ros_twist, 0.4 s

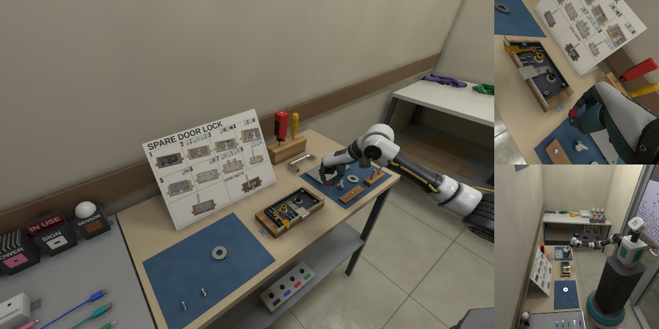R 515 -424 882, 0 0 -100, 98 20 0, 2, tips 15 35 124, 16 59 125, 6 45 63, -10 42 56, -22 41 51. Base. Camera 326 239 1452, 51 -60 -61, -77 -63 -3

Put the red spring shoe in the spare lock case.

twist: {linear: {x: 0.056, y: 0.184, z: -0.001}, angular: {x: -0.01, y: 0.00, z: 1.15}}
gripper: {position: 0.000}
thumb: {thumb_x: 0.000, thumb_y: 0.000, thumb_z: 0.000}
index: {index_x: 0.000, index_y: 0.000, index_z: 0.000}
middle: {middle_x: 0.000, middle_y: 0.000, middle_z: 0.000}
ring: {ring_x: 0.000, ring_y: 0.000, ring_z: 0.000}
little: {little_x: 0.000, little_y: 0.000, little_z: 0.000}
cmd_vel: {linear: {x: 0.000, y: 0.000}, angular: {z: 0.000}}
